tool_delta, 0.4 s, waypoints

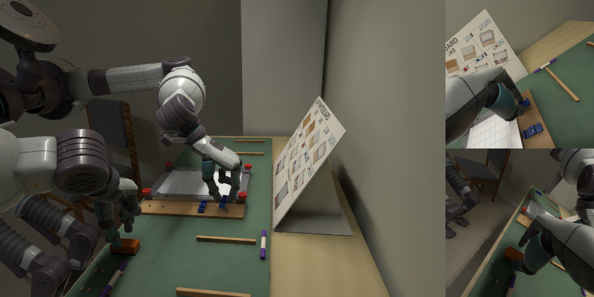R -241 399 569, 0 100 0, 16 0 99, 20, tips 21 30 153, 23 86 155, 8 54 93. L -14 399 717, 0 100 0, -99 0 16, 1, tips 21 -43 153, 24 -75 155, 9 -55 79. Base. Camera 1242, -1 34 94, 100 4 0

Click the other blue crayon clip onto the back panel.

R500499500500500500500t500500500i500500500m500500500 L501500501500500500499t503491498i501509498m500500500 B500500500
